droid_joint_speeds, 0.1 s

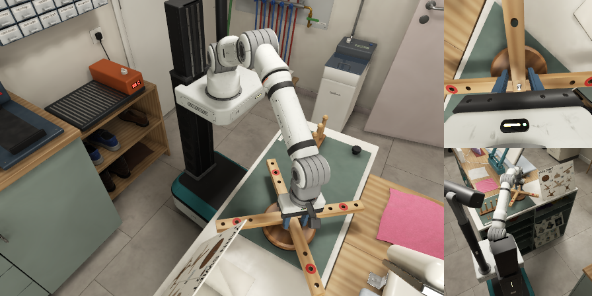R joints 33 55 62 0 63 7, 648 -375 82, 0 0 -100, -64 -77 0, 42. Torso joints 548. Base. Camera 783 -826 820, -47 52 -71, 76 65 -2

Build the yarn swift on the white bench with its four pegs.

[-0.10, -0.22, 0.02, 0.00, 0.20, -0.26, 0.62, 0.000, 0.000, 0.000, 0.00]
